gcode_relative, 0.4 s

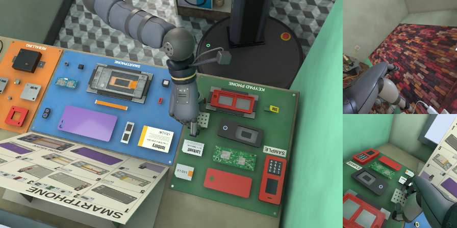R 542 -263 23, 7 23 -97, 96 -27 0, 21, tips 17 22 106, 17 72 108, 6 44 69, -10 41 61, -22 40 56. L 537 280 286, 89 -45 5, -41 -84 -36, 96, tips 15 12 123, 21 -106 124, 4 -106 125, -13 -107 122, -28 -104 102. Camera 822 -257 804, -36 -10 -93, 5 99 -13

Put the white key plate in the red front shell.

T1 G91 G1 X-17.5 Y54.0 Z9.0 A0.1 B-0.1 C-1.3 S18.7
